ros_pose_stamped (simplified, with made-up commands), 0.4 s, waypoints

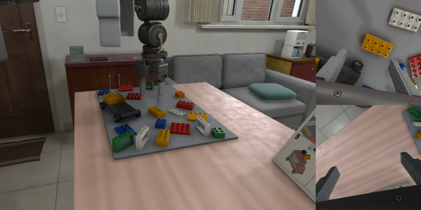R 457 -74 1162, 0 0 -100, 0 100 0, 110. L 479 373 912, 0 0 -100, 74 -67 0, 76. Base. Camera 510 -375 1184, -1 92 -38, 100 2 2
right_pose: {position: {x: 0.4570, y: -0.0742, z: 1.1617}, orientation: {x: 0.000, y: -1.000, z: 0.000, w: 0.000}}
right_gripper: {position: 0.1100}
left_pose: {position: {x: 0.4787, y: 0.3730, z: 0.9122}, orientation: {x: -0.913, y: -0.407, z: 0.001, w: 0.002}}
left_gripper: {position: 0.0763}
base: {forward: 0.0000, left: 0.0000, turn_left: 0.000}

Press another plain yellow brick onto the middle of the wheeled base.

right_pose: {position: {x: 0.4568, y: -0.0742, z: 1.1615}, orientation: {x: 0.000, y: -1.000, z: 0.000, w: 0.000}}
left_pose: {position: {x: 0.4975, y: 0.3688, z: 0.8907}, orientation: {x: -0.949, y: -0.315, z: 0.002, w: 0.001}}
base: {forward: -0.0001, left: 0.0000, turn_left: 0.000}
